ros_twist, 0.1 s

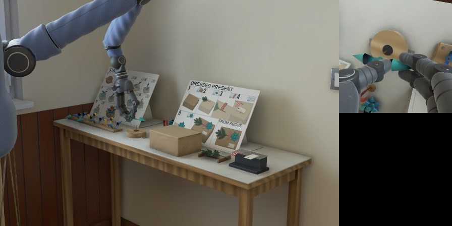R 324 -721 101, -20 -18 -96, 71 64 -27, 11, tips 0 -18 176, 15 15 178, -15 16 178. Base. Camera -2056 -442 645, 96 -19 -22, -19 -98 1

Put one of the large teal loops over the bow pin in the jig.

twist: {linear: {x: -0.010, y: -0.016, z: -0.042}, angular: {x: -0.01, y: -0.02, z: -0.42}}
gripper: {position: 0.009}
thumb: {thumb_x: 0.000, thumb_y: 0.000, thumb_z: 0.000}
index: {index_x: 0.000, index_y: 0.000, index_z: 0.000}
middle: {middle_x: 0.000, middle_y: 0.000, middle_z: 0.000}
cmd_vel: {linear: {x: 0.000, y: 0.000}, angular: {z: 0.00}}
